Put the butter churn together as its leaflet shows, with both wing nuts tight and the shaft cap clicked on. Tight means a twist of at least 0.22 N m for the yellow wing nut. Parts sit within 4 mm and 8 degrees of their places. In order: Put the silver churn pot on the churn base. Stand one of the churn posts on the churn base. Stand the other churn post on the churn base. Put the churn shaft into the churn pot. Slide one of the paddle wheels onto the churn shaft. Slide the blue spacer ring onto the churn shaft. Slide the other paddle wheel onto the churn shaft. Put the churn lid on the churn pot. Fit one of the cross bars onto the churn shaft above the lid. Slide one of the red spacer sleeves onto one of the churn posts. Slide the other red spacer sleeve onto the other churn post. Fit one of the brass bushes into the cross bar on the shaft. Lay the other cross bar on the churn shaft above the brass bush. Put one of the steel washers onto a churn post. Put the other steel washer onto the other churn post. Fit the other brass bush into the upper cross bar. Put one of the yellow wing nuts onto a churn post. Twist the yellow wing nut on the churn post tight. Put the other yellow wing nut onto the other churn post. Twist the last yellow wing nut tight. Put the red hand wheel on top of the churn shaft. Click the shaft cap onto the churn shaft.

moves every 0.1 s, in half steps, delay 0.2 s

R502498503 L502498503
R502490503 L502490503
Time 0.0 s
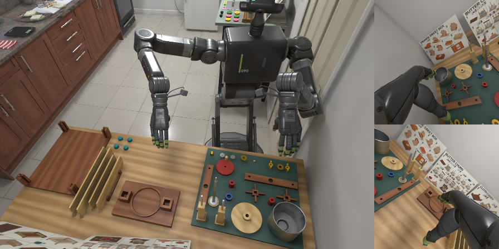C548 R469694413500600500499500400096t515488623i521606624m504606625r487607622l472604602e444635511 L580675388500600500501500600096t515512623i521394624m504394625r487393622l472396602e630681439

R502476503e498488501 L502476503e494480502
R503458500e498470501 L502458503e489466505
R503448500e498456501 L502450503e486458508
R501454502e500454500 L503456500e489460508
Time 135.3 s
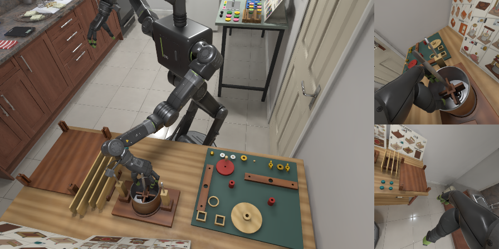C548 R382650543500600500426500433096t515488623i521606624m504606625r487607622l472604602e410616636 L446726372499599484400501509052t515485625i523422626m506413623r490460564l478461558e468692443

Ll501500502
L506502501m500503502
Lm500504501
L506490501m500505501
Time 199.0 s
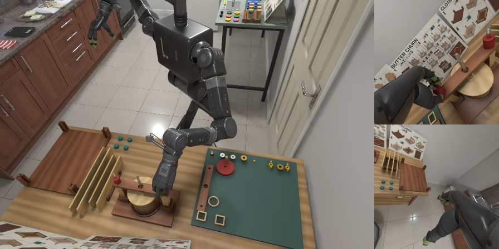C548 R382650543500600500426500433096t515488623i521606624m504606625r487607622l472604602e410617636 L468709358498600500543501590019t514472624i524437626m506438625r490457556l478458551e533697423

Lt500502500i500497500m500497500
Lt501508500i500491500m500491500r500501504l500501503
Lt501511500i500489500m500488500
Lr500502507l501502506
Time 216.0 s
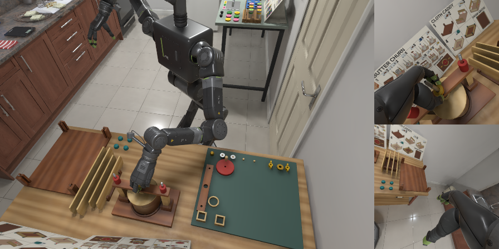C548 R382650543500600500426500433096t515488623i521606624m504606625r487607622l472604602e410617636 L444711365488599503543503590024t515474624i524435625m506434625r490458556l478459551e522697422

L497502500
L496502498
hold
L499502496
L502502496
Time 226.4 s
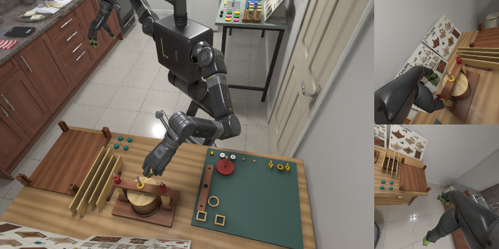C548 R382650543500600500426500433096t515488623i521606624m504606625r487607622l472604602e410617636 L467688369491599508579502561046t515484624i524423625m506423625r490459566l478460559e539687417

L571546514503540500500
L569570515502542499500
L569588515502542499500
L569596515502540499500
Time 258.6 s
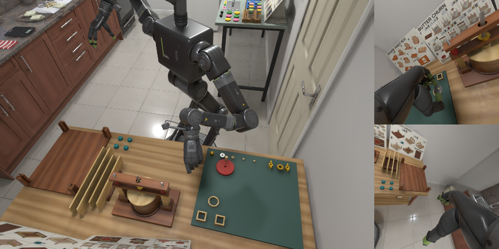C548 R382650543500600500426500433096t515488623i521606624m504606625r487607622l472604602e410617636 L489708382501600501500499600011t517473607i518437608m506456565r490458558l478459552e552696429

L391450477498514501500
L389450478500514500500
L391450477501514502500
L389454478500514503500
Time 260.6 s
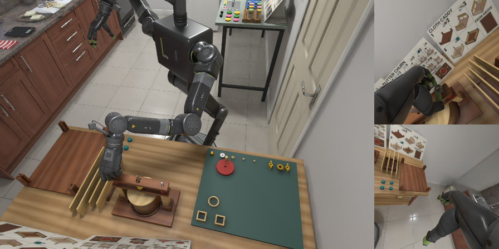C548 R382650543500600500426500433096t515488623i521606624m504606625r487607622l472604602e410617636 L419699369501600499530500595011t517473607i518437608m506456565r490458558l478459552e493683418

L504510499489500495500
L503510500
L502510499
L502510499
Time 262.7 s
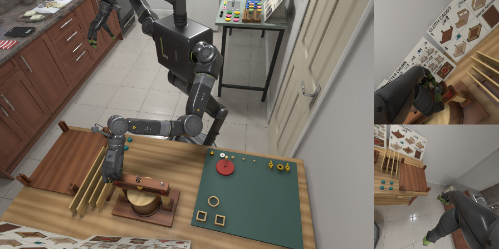C548 R382650543500600500426500433096t515488623i521606624m504606625r487607622l472604602e410617636 L420704368505600492530506595012t517473607i518438608m506456565r490458557l478459552e495686419

Lt500502500i500498500
Lt500503500i500497500
Lt499505500i499493500m500500502r500501502l500501501
Lt499506500i498491500m500501505r500501504
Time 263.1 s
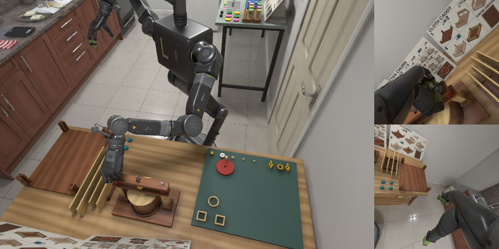C548 R382650543500600500426500433096t515488623i521606624m504606625r487607622l472604602e410617636 L420704368505600492530506595014t517475607i518437608m506456565r490458557l478459552e495686419

Lt500503500m500500506l501503503
Lm500500506l501501505
Lm500500504r500500502
Lm500500503r500500502
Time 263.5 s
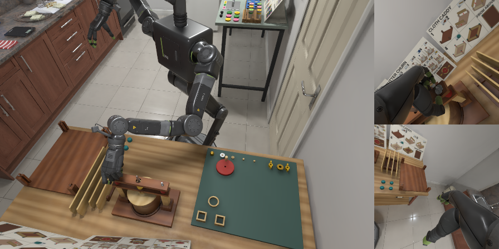C548 R382650543500600500426500433096t515488623i521606624m504606625r487607622l472604602e410617636 L420704369505600492530506595023t516480607i517428608m506456570r490459561l479461554e495686419

L502498499r500500502l500500502
Lm500500501r500500502l500500502
Lr500500502
L502488499
L502470499r500501501e499484491
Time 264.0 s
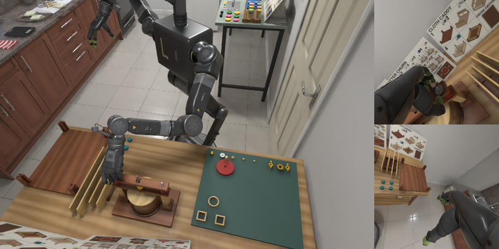C548 R382650543500600500426500433096t515488623i521606624m504606625r487607622l472604602e410617636 L420704368505600492530506595023t517480607i516427608m506456574r490459564l479461559e495686419

L506452501r500501501e499478488
L515444504501496502500e502478486
L537452508501490502500r500500501
L565464513501482502500
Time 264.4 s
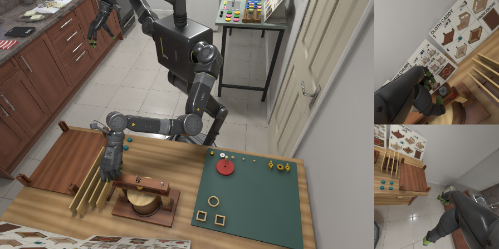C548 R382650543500600500426500433096t515488623i521606624m504606625r487607622l472604602e410617636 L422695369505600492529506596023t517480607i516427608m506456574r490460565l479461559e495683418

L592476518503474500500
L608482524503468500500
L613492528503466500500
L607506530501468502500e592494481
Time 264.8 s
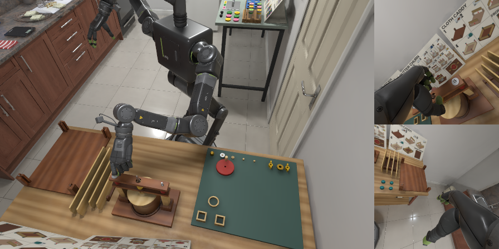C548 R382650543500600500426500433096t515488623i521606624m504606625r487607622l472604602e410617636 L437691372505600494514506599023t517480607i516427608m506456574r490460566l479461559e503685416

L600520530503470500500e624452464
L604536532503470500500e637432464
L606548535504468499500e627442481
L607554540504468502500e611458497
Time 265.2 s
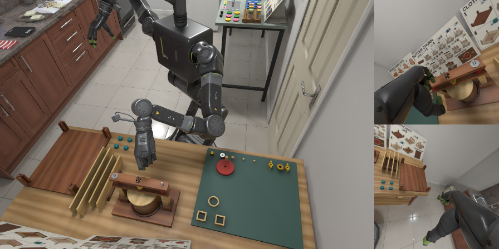C548 R382650543500600500426500433096t515488623i521606624m504606625r487607622l472604602e410617636 L456694379505600495494506600023t517480607i516427608m506456574r490460566l479461559e525679411

L602552540504468502500e601466507
L602552543504470502500e594468515
L598552545503470500500e589466518
L598552548503468500500
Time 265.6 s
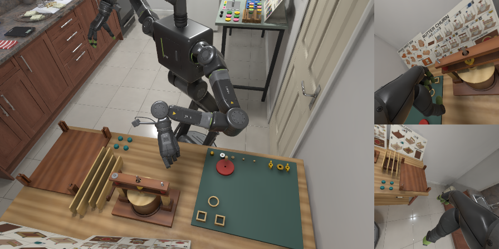C548 R382650543500600500426500433096t515488623i521606624m504606625r487607622l472604602e410617636 L479705388504600497471504595023t517480607i516427608m506456574r490460566l479461559e545672412

L599552550503468500500
L597552551503468500500
L594550553501468502500
L591550556501468502500
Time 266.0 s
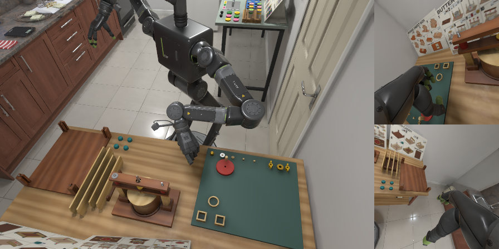C548 R382650543500600500426500433096t515488623i521606624m504606625r487607622l472604602e410617636 L498716398503600499451503587023t517480607i516427608m506456574r490460566l479461559e561665417

L590550558501470502500
L589550560501470502500
L589548560501470502500
L586550562501468502500
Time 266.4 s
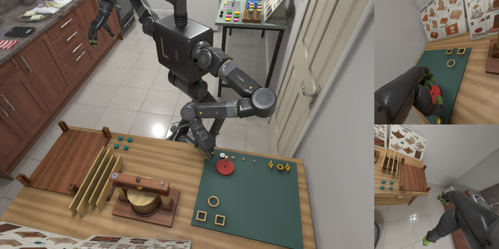C548 R382650543500600500426500433096t515488623i521606624m504606625r487607622l472604602e410617636 L514724408502600499436502577023t517480607i516427608m506456574r490460566l479461559e571654421

L583548561501468502500
L580548564501470502500
L568548555501474502500
L548556540501482502500
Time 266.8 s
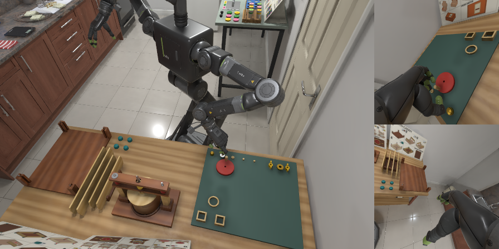C548 R382650543500600500426500433096t515488623i521606624m504606625r487607622l472604602e410617636 L531734421500600499421501562023t517480607i516427608m506456574r490460566l479461559e574645423

L525562521502490499500
L509558509502496499500
L501546502
L500526500
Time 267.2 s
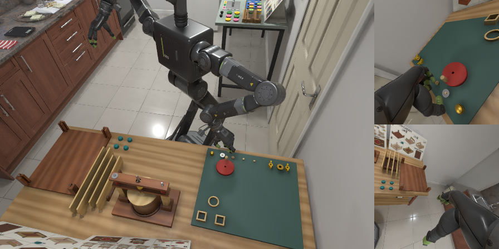C548 R382650543500600500426500433096t515488623i521606624m504606625r487607622l472604602e410617636 L538746427500600500416500555023t517480607i516427608m506456574r490460566l479461559e574651423

hold
hold
hold
hold
L496498498
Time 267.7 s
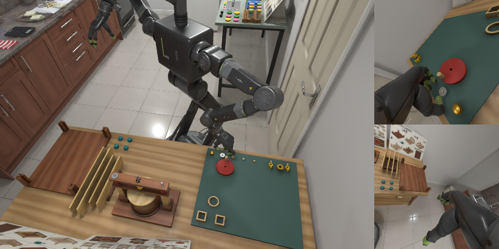C548 R382650543500600500426500433096t515488623i521606624m504606625r487607622l472604602e410617636 L538749427500600500416500554023t517480607i516427608m506456574r490460566l479461559e574653423

L495498496
hold
hold
L497498500
hold
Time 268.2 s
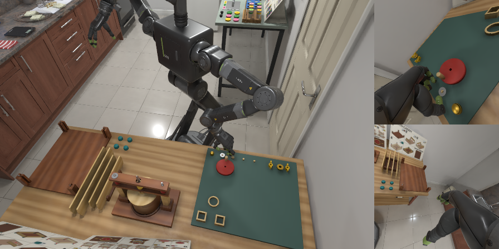C548 R382650543500600500426500433096t515488623i521606624m504606625r487607622l472604602e410617636 L537749426500600500416500554023t517480607i516427608m506456574r490460566l479461559e574654423

hold
L499510498
L499524498
L498534501
L498536501
L500526500
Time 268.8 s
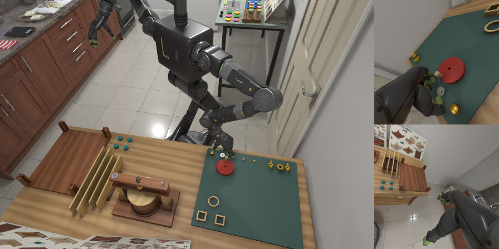C548 R382650543500600500426500433096t515488623i521606624m504606625r487607622l472604602e410617636 L537753426500600500416500554023t517480607i516427608m506456574r490460566l479461559e573657424

hold
hold
hold
Lt500495499i500504500
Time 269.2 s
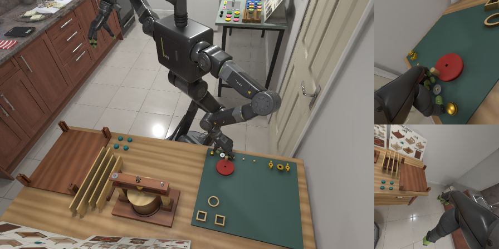C548 R382650543500600500426500433096t515488623i521606624m504606625r487607622l472604602e410617636 L537756427500600500416500554023t517480607i516427608m506456574r490460566l479461559e573660424

Lt501490499i501510500
Lt501488499i502512500
Li501505500
Lt500498500
Lt499504499i500503498m500500499r500500499l500500499
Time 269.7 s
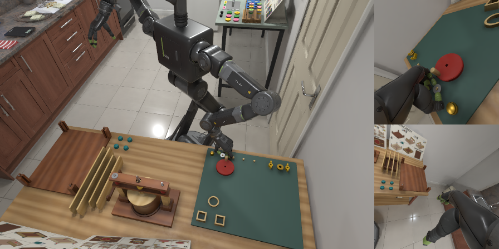C548 R382650543500600500426500433096t515488623i521606624m504606625r487607622l472604602e410617636 L537756427500600500416500555010t517471607i518435609m506456574r490460566l479461559e573660424

Lt500503498i501505497m500500497r500500497l500500497
Ll501500497
Lt501497499i501504499m500500497r500500497
Li500503500m500500497r500500497l501499498
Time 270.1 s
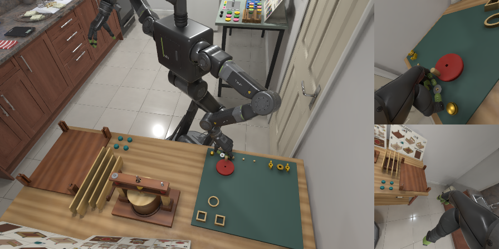C548 R382650543500600500426500433096t515488623i521606624m504606625r487607622l472604602e410617636 L537756427500600500416500554012t517474606i518438607m506456571r490460563l479461557e573660424

Lt500497500m500500497l500500498
Lm500500497r500500497l500500498
L499488498m500500497r500500497l500500498
L499468498m500500497l500499498
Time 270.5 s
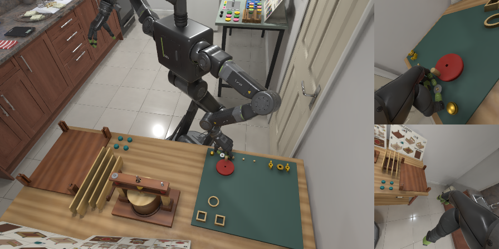C548 R382650543500600500426500433096t515488623i521606624m504606625r487607622l472604602e410617636 L537756427500600500416500555011t518473607i518437608m506456568r490460561l479460555e573660424

L498438497
L495414496t500498498m500499498r500499499l500499499
L486412488500506500500
L475428479500512500500
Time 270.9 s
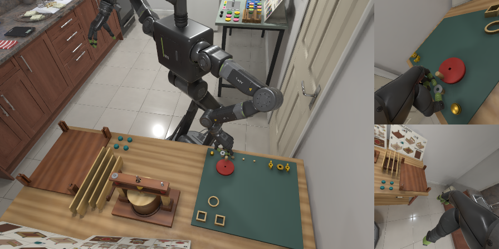C548 R382650543500600500426500433096t515488623i521606624m504606625r487607622l472604602e410617636 L537746426500600500416500554011t518472607i518437608m506456565r490459558l478459553e574651423

L456442458500520500500r500499499
L440446440502528499500
L428446426502534499500
L423446422500538500500
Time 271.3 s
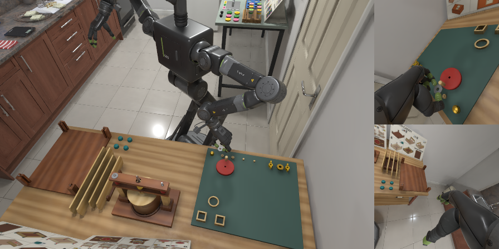C548 R382650543500600500426500433096t515488623i521606624m504606625r487607622l472604602e410617636 L530733419500600500424500564011t518472606i518437608m506455564r490458557l478459552e574643423

L421446423500538500500
L421444423498538501500
L422444425498538501500
L422444425500538500500
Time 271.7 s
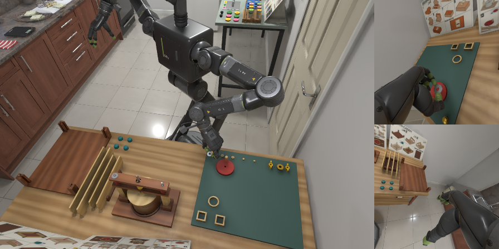C548 R382650543500600500426500433096t515488623i521606624m504606625r487607622l472604602e410617636 L515722404500600500442500582011t518472606i518437608m506455564r490458557l478459552e573646422

L422444425500538500500
L421444423498538501500
L422446425498538501500
L424446424498538501500
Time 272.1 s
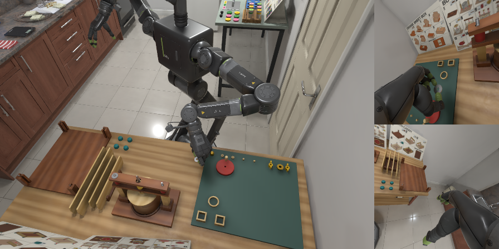C548 R382650543500600500426500433096t515488623i521606624m504606625r487607622l472604602e410617636 L498710388500600501468499595011t518472606i518437608m506455564r490458557l478459552e569654420

L424444424499538498500
L421444423497538500500e440538474
L421448426498538501500e434528473
L422454425498538501500
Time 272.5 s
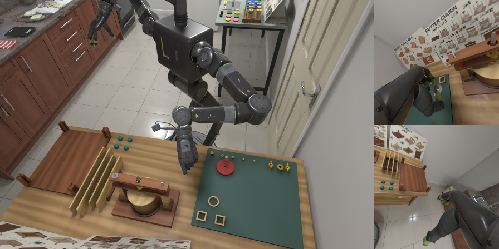C548 R382650543500600500426500433096t515488623i521606624m504606625r487607622l472604602e410617636 L485700375500600500490500599011t518472606i518437608m506455564r490458557l478459552e559664415

L430470432500534500500
L440490442498528501500
L457512460498520501500
L475528476498512501500
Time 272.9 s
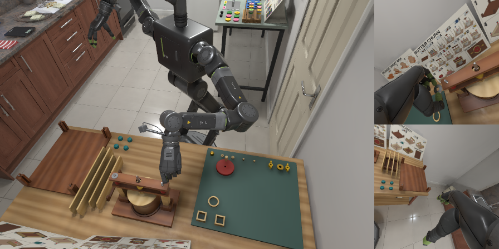C548 R382650543500600500426500433096t515488623i521606624m504606625r487607622l472604602e410617636 L472694361500600501513499599011t518472606i518437608m506455564r490458557l478459552e546668411

L490526490
hold
hold
L500500500
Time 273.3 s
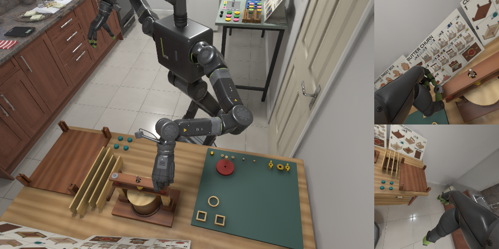C548 R382650542500600500426500433096t515488623i521606624m504606625r487607622l472604602e410617636 L468698358500600500518500598011t518472606i518437608m506455564r490458557l478459552e544670411

hold
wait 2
L501500502
hold
hold
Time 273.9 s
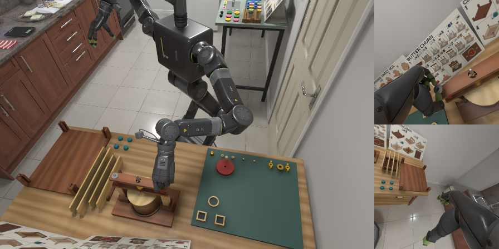C548 R382650543500600500426500433096t515488623i521606624m504606625r487607622l472604602e410617636 L469698358500600500518500598011t518472606i518437608m506455564r490458557l478459552e544670411

hold
L499500498
L500504500496500501500
L500508500494500502500
L502510499495500503500
L502510499497500502500
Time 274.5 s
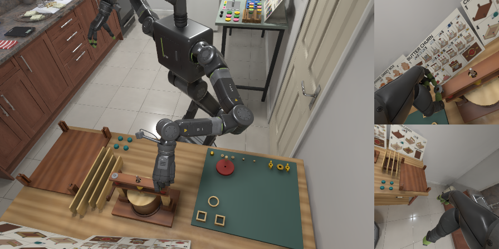C548 R382650542500600500426500433096t515488623i521606624m504606625r487607622l472604602e410617636 L469699358499600499518501598011t518472606i518437608m506455564r490458557l478459552e546670411

L500510500
L497512500
L499512498
L500512500
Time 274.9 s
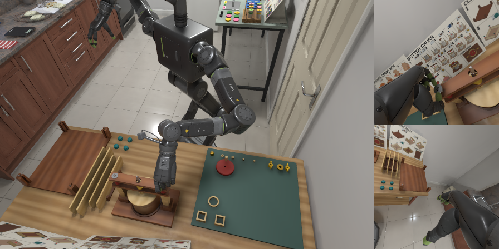C548 R382650543500600500426500433096t515488623i521606624m504606625r487607622l472604602e410617636 L469701358498600496518504598011t518472606i518437608m506455564r490458557l478459552e547671412

L500510500
L500508500
hold
hold
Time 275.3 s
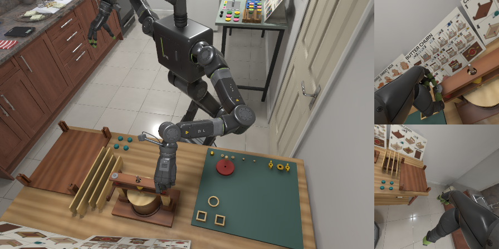C548 R382650543500600500426500433096t515488623i521606624m504606625r487607622l472604602e410617636 L469703358498600497518504598011t518472606i518437608m506455564r490458557l478459552e547671412

hold
Lt499499499i501503499
Lt499500500i500501500
Lt500501500i500499500
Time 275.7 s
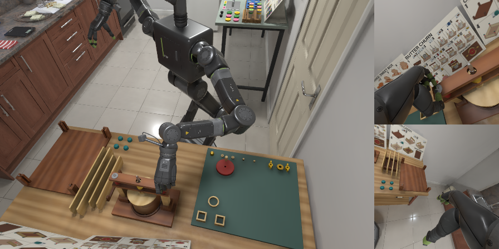C548 R382650543500600500426500433096t515488623i521606624m504606625r487607622l472604602e410617636 L469704358498600497518504598011t518472606i518437608m506455564r490458557l478459552e547671412

Lt500502500i499498500
Lt500503500i499497500
Lt499506501i499492500m500501504r500501504l500502502
Lt499504500i499493499m500501507l501502503
